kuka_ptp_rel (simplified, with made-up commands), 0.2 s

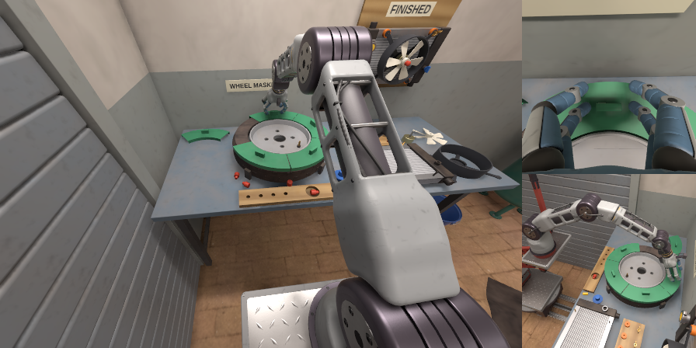R joints -1 57 57 -1 35 91, 1164 15 134, 53 0 -85, 0 -100 0, 58, tips 18 -37 147, 18 37 147, -18 39 150, -18 -37 149. Torso joints 379. Base. Camera 303 181 551, 69 -8 -72, -11 -99 0

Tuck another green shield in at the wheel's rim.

PTP_REL {A1 -0.67, A2 -0.49, A3 -1.51, A4 -0.71, A5 2.35, A6 1.10}
GRIP(61.5)
SET_middle({middle_x 0.0, middle_y -0.3, middle_z -1.3})
